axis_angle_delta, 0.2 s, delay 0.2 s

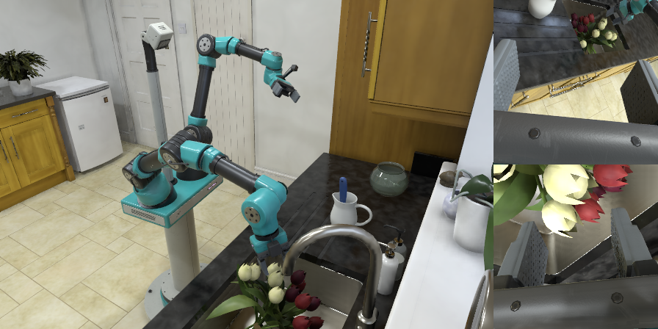R 796 -490 1016, 24 1 -97, 65 74 17, 59. L 523 242 1289, 70 -67 -24, -53 -71 46, 94. Camera 1121 -1214 1748, -44 78 -46, 88 48 -3

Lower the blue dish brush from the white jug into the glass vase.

right position: -0.5 5.2 1.9; rotation: 0.74 -0.33 -0.58 25.2
left position: 5.3 -4.6 -4.5; rotation: 0.16 -0.99 -0.01 5.9
